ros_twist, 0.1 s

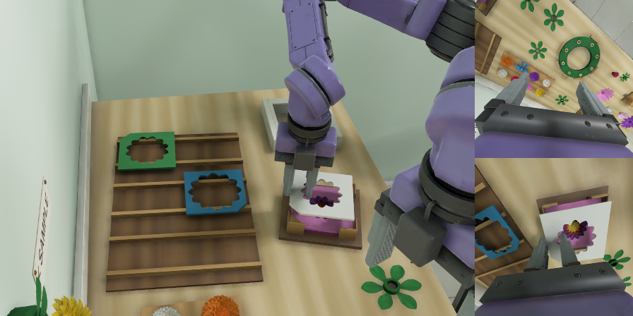R 391 -251 68, 1 0 -100, -77 64 -1, 26. L 560 107 315, 0 0 -100, 0 100 0, 94. Base. Camera 890 269 747, -43 -62 -66, -84 55 4

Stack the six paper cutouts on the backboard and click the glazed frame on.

right_twist: {linear: {x: 0.004, y: -0.001, z: -0.010}, angular: {x: 0.00, y: 0.00, z: 0.00}}
right_gripper: {position: 0.024}
left_twist: {linear: {x: 0.000, y: 0.000, z: 0.000}, angular: {x: 0.00, y: 0.00, z: 0.00}}
left_gripper: {position: 0.094}
cmd_vel: {linear: {x: 0.000, y: 0.000}, angular: {z: 0.00}}
